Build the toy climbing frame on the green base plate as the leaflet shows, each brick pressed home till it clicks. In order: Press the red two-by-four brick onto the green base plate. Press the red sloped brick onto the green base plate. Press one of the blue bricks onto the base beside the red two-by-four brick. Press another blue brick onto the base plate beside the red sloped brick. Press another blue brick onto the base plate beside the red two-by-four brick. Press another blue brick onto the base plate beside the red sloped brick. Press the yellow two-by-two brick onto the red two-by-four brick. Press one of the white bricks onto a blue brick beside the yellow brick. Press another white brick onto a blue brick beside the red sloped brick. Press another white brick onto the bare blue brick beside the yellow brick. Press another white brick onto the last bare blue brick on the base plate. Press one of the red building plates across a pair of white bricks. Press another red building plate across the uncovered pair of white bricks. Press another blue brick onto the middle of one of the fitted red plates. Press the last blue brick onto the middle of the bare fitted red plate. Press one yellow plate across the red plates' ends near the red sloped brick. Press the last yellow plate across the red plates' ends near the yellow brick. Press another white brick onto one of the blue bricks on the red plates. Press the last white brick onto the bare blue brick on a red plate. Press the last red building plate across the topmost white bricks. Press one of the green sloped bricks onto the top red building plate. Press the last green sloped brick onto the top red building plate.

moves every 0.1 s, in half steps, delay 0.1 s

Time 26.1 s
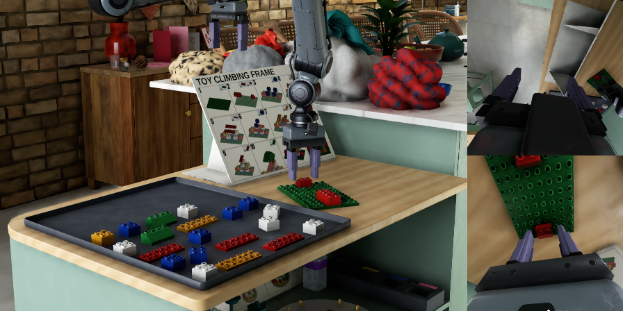C514 R542633720501600500405501468049e535507672 L496562806500600500573500432094e421523758

R447474433499478502500e535476437
R440484431500476500500e526480440
R438490427500476500500e516486443
R435496425500474500500e510490449
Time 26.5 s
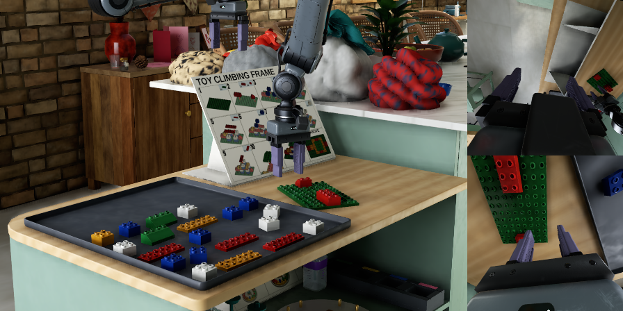C514 R528627704500600500413500450049e544501655 L496562806500600500573500432094e421523758

R437498426500474500500
R438500427501474503500
R438506427501476503500
R442510429500478500500
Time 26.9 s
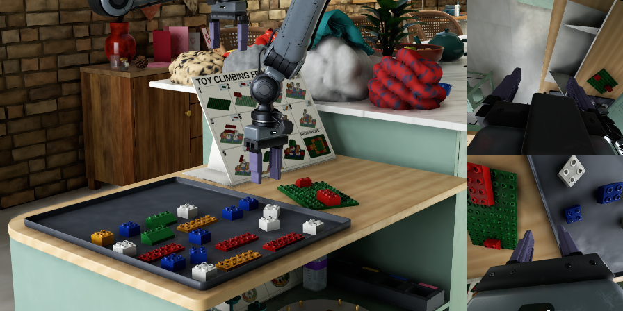C514 R514627687500600500425500434049e544500645 L496562806500600500574500432094e421523758

R455516445500482500500
R470520465500486500500e492508497
R487516484e496506507
R497508498
